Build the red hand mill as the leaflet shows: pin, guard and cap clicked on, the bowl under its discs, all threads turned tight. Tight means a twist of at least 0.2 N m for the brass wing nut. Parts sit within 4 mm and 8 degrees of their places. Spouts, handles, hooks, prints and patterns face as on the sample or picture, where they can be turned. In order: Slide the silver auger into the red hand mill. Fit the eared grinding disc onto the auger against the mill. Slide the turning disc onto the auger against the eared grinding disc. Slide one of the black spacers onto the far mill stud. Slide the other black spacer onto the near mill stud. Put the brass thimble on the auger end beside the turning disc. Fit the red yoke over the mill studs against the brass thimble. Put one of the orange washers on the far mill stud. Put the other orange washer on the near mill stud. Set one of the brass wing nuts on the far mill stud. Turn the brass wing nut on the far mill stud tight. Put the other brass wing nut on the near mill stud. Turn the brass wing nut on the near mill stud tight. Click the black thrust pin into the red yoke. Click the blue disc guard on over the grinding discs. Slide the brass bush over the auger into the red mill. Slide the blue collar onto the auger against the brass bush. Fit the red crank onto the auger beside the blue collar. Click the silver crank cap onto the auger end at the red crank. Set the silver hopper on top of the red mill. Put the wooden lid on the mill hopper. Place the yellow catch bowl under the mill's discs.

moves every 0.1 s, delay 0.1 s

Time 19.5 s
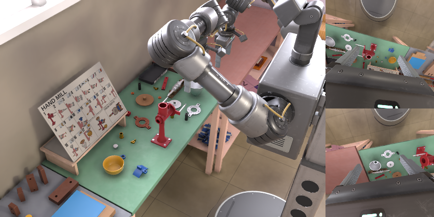C541 R567728596500600500451500413110e605653643 L529701519500600500452500412110e505627461

hold
B500500503
B500500513
B500500526
L499500498 B500500539
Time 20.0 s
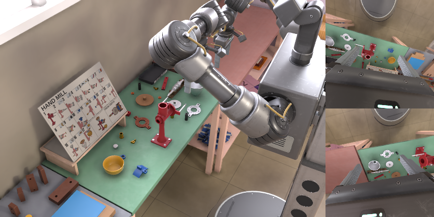C541 R565728595500600500453500412110e603653643 L529701517500600500454500411110e506627459

R498499498 B500500549
B500500559
B500500566
R500500499 B500500571
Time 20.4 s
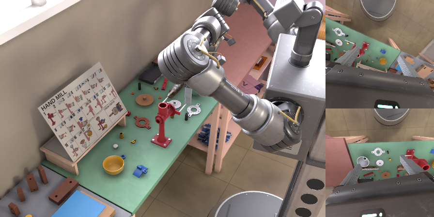C541 R550728584500600500468500405110e582653638 L526702502500600500468500405110e512627443

B500500574
B500500576
B500500576
L501500499 B500500572
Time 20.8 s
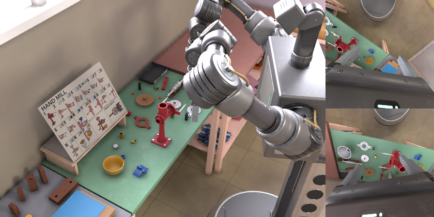C541 R532728565500600500490500401110e552653626 L528702480500600500490500400110e527627420

B500500567
B500500560
B500500550
R501500501 B500500539
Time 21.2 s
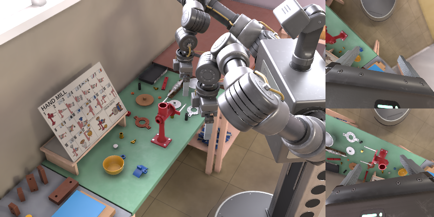C541 R520728546500600500509500400110e527653608 L533702461500600500510500401110e545627401

L500499502 B500500528
R500500502 B500500516
R500500502 L499500502 B501500503
B502500489
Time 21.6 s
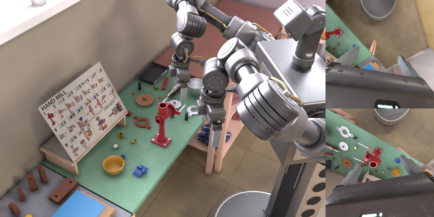C541 R517728539500600500517500401110e517653599 L536701455500600501517501402110e554626395

B504500475
R500500502 B507500463
B509500452
B511499443
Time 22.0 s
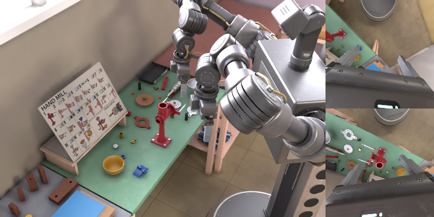C541 R519728548500600500508500400110e522653606 L530701462500600500509500400110e546627399

L500500501 B512499435
B514499429
B514499426
L500499501 B514499424
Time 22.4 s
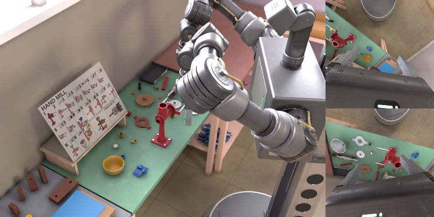C541 R526728567500600500488500401110e540653623 L520702481500600500489500401110e523627416

R501500501 B514499425
B514499428
B513499433
R500500499 B511499440
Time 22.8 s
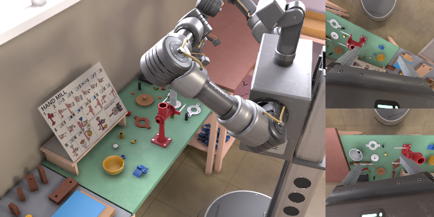C541 R538728587500600500466500406110e565653638 L513701505500600500467500406110e502626440

B510499449
B508499459
B505500472
R499499499 L500500498 B503500485
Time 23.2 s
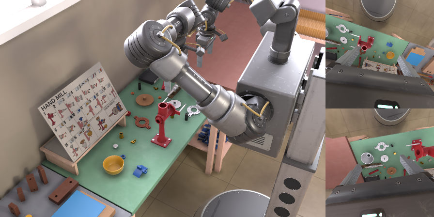C541 R548728598500600500453500412110e583653645 L511701520500600500454500411110e490626460

R499499498 L500500497
hold
hold
hold
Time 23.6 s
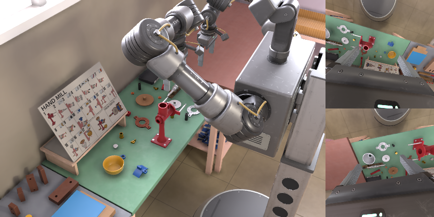C541 R549728598500600500452500412110e586653646 L511701521500600500452500412110e488627463

hold
R500498500500504500460e503493498 L498500499501497499500
R500495499500508500460e506486496 L495500497502493497500e498500487
R500491499500512500460e508482494 L492500496504489496500e499498480
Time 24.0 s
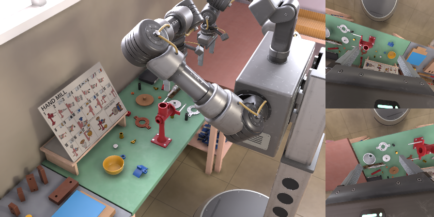C541 R549728599500600500448500414099e587652646 L510702521501600501455502411110e488627462

R500489499500516500460e509480493 L491499496505486495500e499498476
R500489500500518500460e510477491 L490499496505484495500e497501474
R500489500500519500466e511475490 L489500496505483494500e494506474
R500492501500519500500e511476489 L489500495506483494500
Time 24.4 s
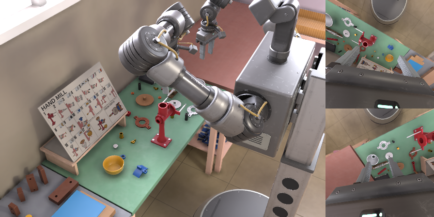C541 R549723599500600500430500429041e590643643 L506701519508599509475510404110e487627453

R498496503500518500500e509481491 L489500495506483494500
R497501505500518500500e505491496 L489499496506484494500
R497506507500519500500e501501501 L488499497506484494500
R497509509500519500500 L488499497505483495500
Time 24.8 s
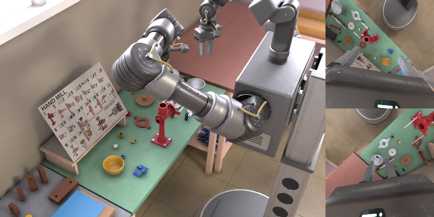C541 R548722600500600500413500451029e593636639 L501701517513597520501520402110e483632442

R497509509500519500500 L488499496505483495500
R497509508500519500500 L488499496505484494500e492518478
R496509507500519501500 L488500495506483494500e493519479
R496509507500519501500 L487500495506483494500
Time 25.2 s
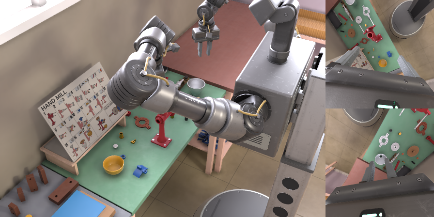C541 R546726604500600500403500478029e593639641 L496701516515594531527526407110e480639432

R497509508500519500500 L487499496506483494500
R497509508500518500500 L488499497505483494500
R497509508500518500500 L488499496505484495500
R497509508500519500500 L488499496506484495500
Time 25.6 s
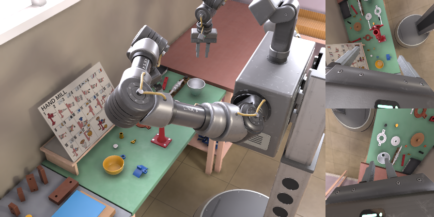C541 R545730607500600500400500505029e592642643 L491701514514590542552530420110e479645423

R496509508500519500500 L487499496506483494500
R496509508500519500500e499504502 L487499495506483494500
R497509508500519500500 L487499495505483494500
R497508508501519500500 L487499496505483494500
